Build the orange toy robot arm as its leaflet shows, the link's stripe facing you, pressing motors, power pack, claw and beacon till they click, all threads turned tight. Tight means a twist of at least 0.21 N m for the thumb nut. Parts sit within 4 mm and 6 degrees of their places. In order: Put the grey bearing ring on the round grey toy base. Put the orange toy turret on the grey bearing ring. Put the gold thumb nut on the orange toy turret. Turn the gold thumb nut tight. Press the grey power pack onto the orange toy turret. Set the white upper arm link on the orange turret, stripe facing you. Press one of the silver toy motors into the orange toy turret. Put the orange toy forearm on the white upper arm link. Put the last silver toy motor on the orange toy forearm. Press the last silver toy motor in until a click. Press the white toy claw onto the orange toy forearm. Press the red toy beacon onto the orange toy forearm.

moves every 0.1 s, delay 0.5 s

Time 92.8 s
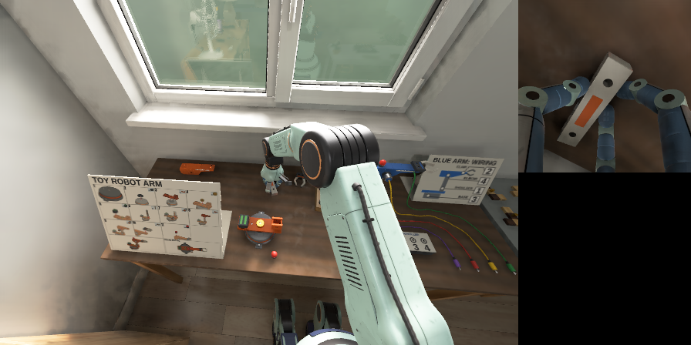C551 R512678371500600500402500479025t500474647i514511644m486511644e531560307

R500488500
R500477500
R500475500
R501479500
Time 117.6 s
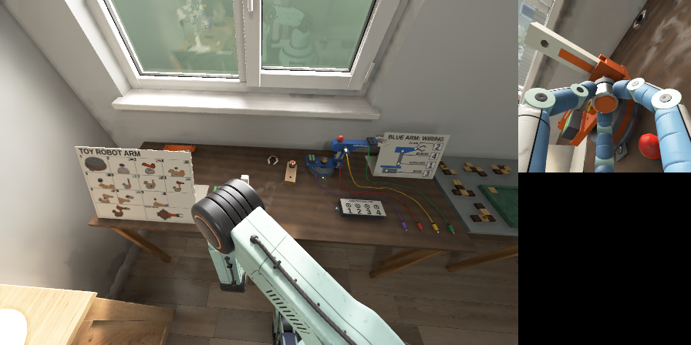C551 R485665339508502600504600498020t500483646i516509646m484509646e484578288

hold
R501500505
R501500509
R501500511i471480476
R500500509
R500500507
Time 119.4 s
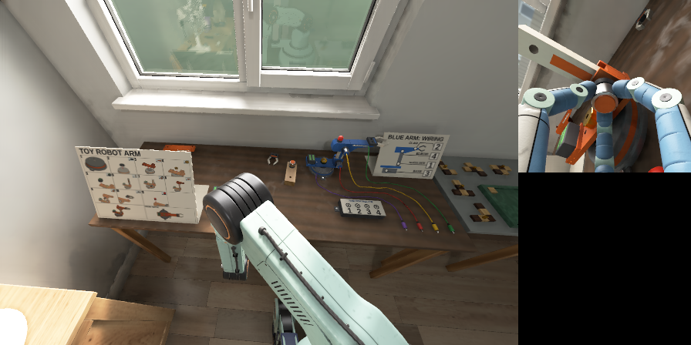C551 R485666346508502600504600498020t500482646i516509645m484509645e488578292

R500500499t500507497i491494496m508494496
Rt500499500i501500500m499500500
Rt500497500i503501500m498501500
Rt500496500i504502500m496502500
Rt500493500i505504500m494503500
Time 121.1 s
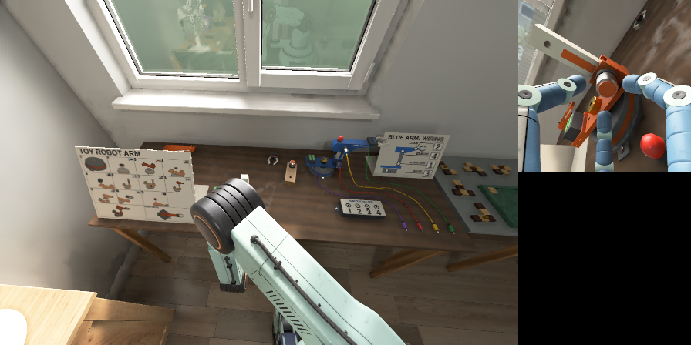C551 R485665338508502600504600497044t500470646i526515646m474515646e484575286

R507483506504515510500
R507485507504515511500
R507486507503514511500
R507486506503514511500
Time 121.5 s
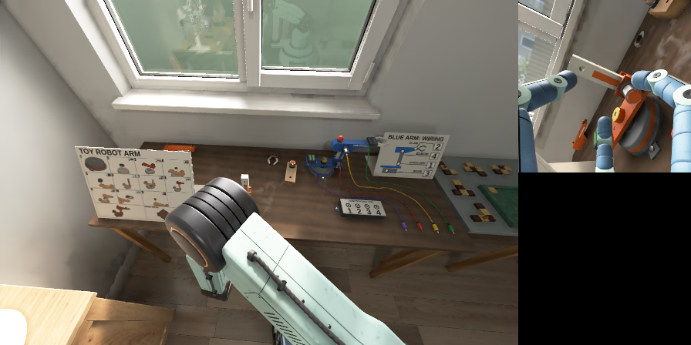C551 R485652332523502597493600500063t500460646i534520646m466520646e482564278

R507486506503514511500
R506487507504514512500
R505488507504513512500
R505488507503513512500
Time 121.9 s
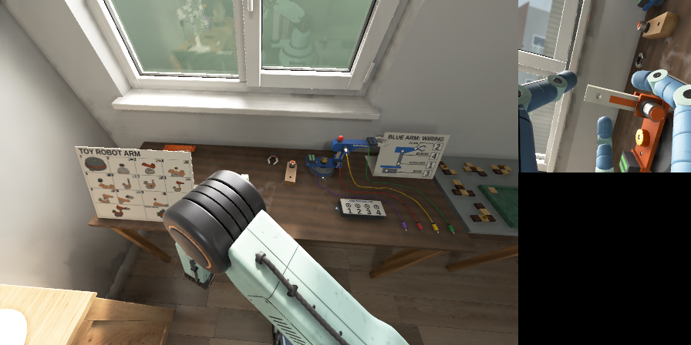C551 R489643334547502588476597511064t500460646i534520646m466520646e485558277

R505489508503513512500
R504489508503513513500
R503489508504513513500
R503490509504512513500
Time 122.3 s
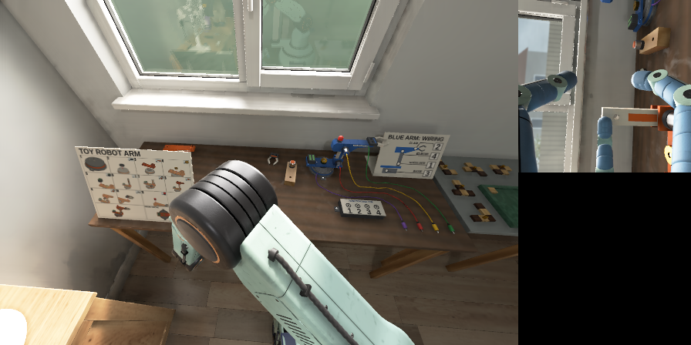C551 R492637337562506578465591520064t500460646i534520646m466520646e488554277

R503491510503512513500
R503491510503512513500
R502491510503512513500
R501491510503512513500
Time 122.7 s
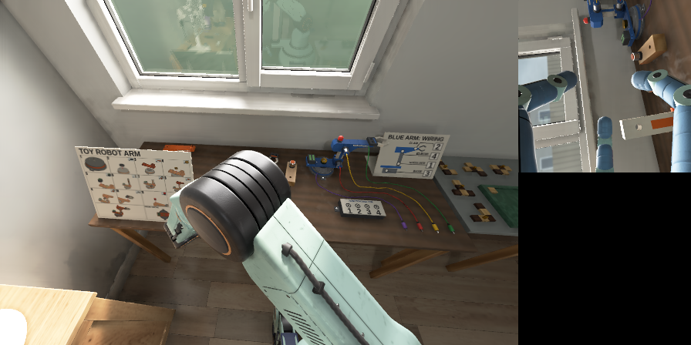C551 R494632340575517563452581535064t500460646i534520646m466520646e492550278

R501491511504513513500
R502492511504512513500
R501492511503511513500
R500493512503512514500
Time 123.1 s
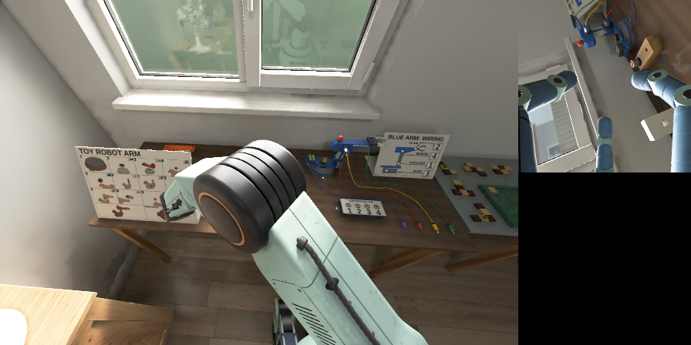C551 R495629343581528551446570547064t500460646i534520646m466520646e496547280

R500493513503512514500
R500493513503512514500
R500493512503511514500
R500493513504511514500
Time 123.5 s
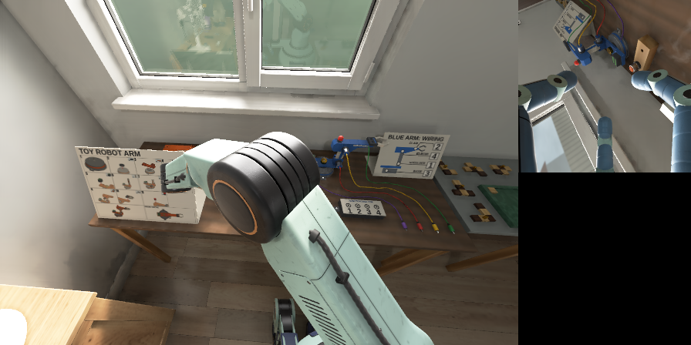C551 R496625348582544536444554563064t500460646i534520646m466520646e500546282

R500493514503511514500
R500493514503511514500
R500493514503511514500
R500493515503512514500
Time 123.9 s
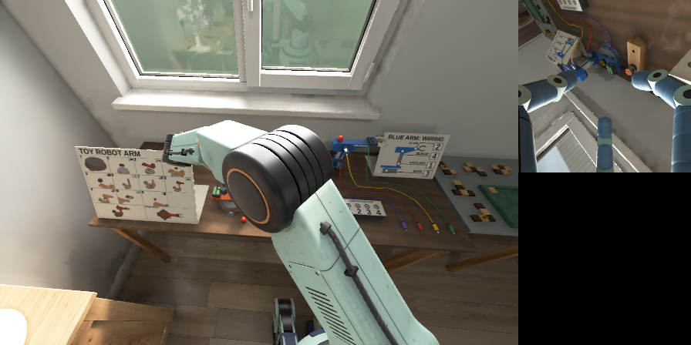C551 R496622353577559523447539575064t500460646i534520646m466520646e504545285

R500493515503511514500
R499493515503511514500
R500492516503511515500
R500492517503511515500
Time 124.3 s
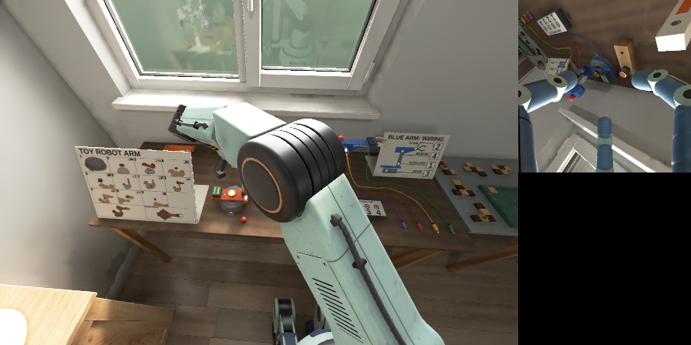C551 R495620358566574514454524586064t500460646i534520646m466520646e508545287

R500491518503510514500
R499491519503510514500
R499491520504511515500
R499491521504511515500
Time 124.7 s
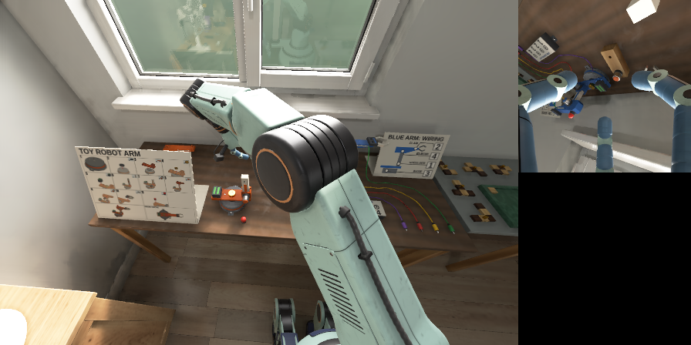C551 R495617365551586507467512594064t500460646i534520646m466520646e512546291

R500489523504510515500
R499489525505509514500
R499489525505508513500
R499491520504505510500
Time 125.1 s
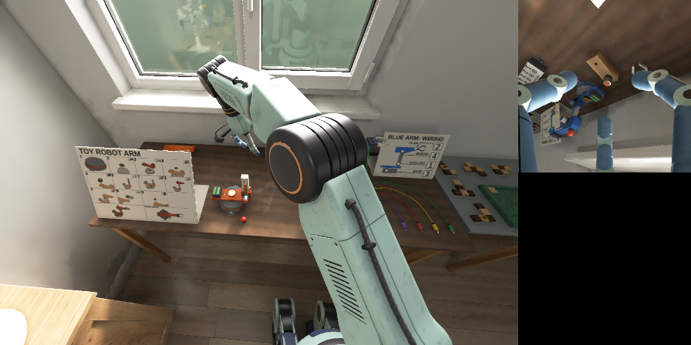C551 R494613373532595504481502598064t500460646i534520646m466520646e517547294

R500494514504503507500
R499497507
hold
hold
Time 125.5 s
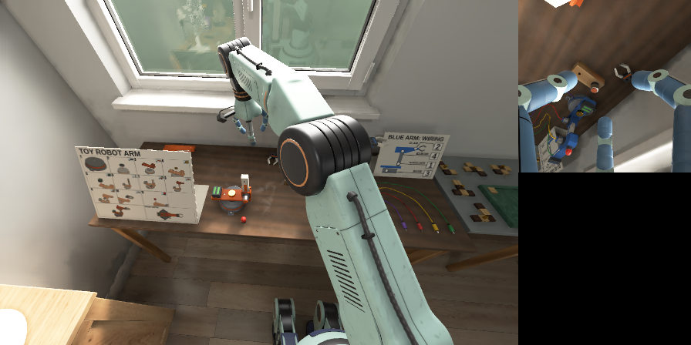C551 R493609382513599506496494600064t500460646i534520646m466520646e521551299

hold
hold
B501502500
B502505500
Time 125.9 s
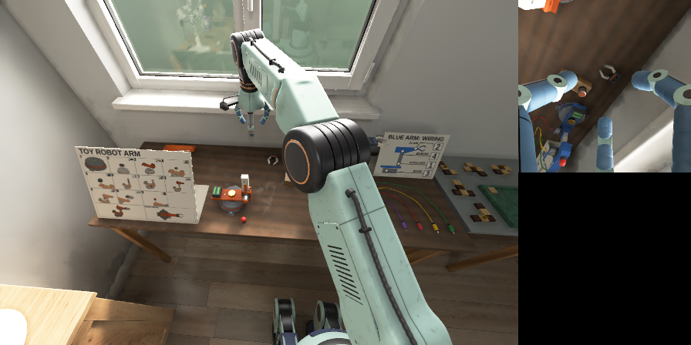C551 R492606390501599512505488599064t500460646i534520646m466520646e523554302

B502508500
B503511500
B504514500
B505516500
B506519500
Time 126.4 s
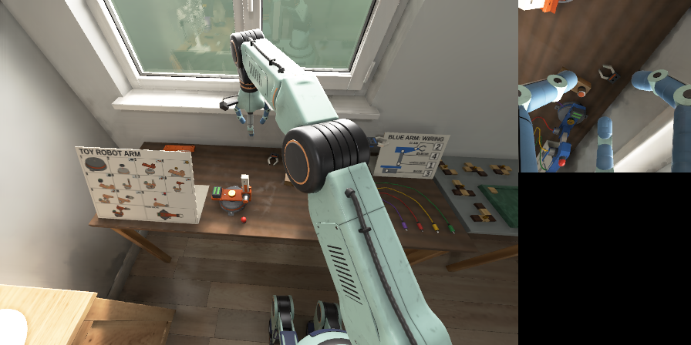C551 R492606390501599512505488599064t500460646i534520646m466520646e523554301

B506522500
B507525500
B508527500
B508529500
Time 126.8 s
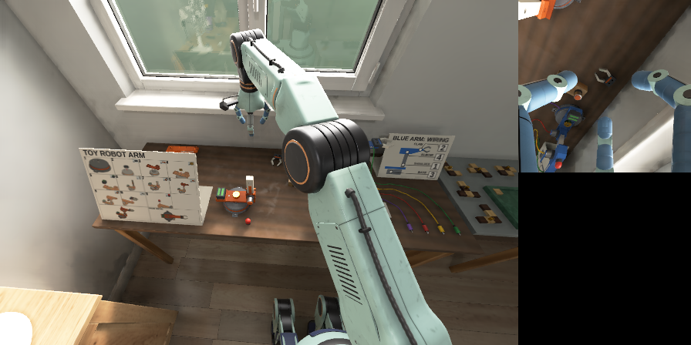C551 R492606390501599512505488599064t500460646i534520646m466520646e523554301

B509531500
B509533500
B510534500
B510536500
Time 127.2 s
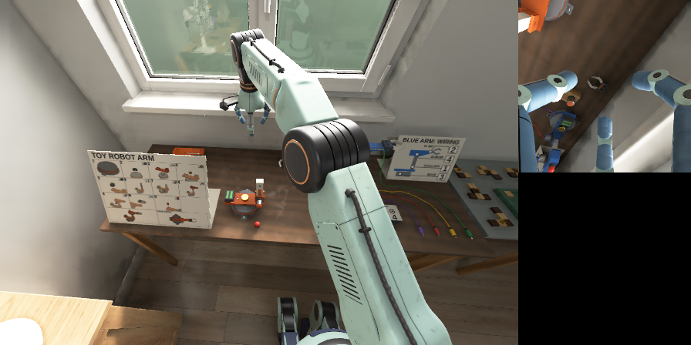C551 R492606390501599512505488599064t500460646i534520646m466520646e524554301

B511538500
B511538500
B511538500
B511539500
